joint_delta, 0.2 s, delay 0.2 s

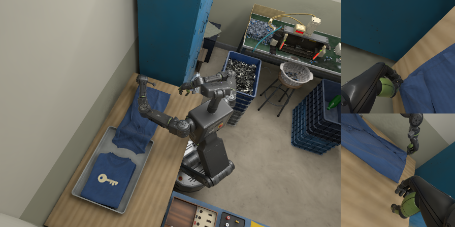R joints 71 51 -76 133 54 -72 48, 391 -98 900, -1 0 -100, 82 57 -1, 30, tips 14 24 124, 21 69 125, 4 69 125, -13 70 121, -27 72 109. L joints 78 24 -79 58 69 -50 -15, 697 146 873, 22 21 -95, -71 71 -1, 0, tips 13 -50 120, 22 -56 126, 4 -53 125, -13 -49 122, -28 -50 110. Torso joints 368. Base. Camera -442 823 2490, 39 -37 -84, -58 -81 9

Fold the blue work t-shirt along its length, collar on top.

R499500499500499500500501t500500500i500500500m500499500l500500500 L524522451596404495610500t506479488i497520491m500507497r500500500l500500500
